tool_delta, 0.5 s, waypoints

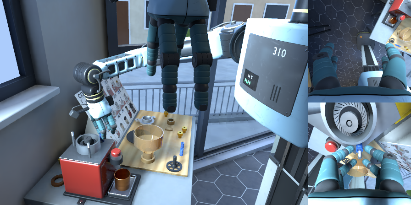R -157 418 661, 17 98 12, -55 -1 83, 22, tips 19 -19 131, 19 18 131, -19 15 130, -19 -15 130. L 28 99 292, 0 100 0, -17 0 99, 112, tips 19 66 131, 19 -66 131, -19 -66 131, -19 66 131. Base. Camera 605, 1 42 91, 100 -3 0

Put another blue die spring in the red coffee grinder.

R494501473500500500504t500498500i500503500m500507501r500494501 L500500500 B501500500
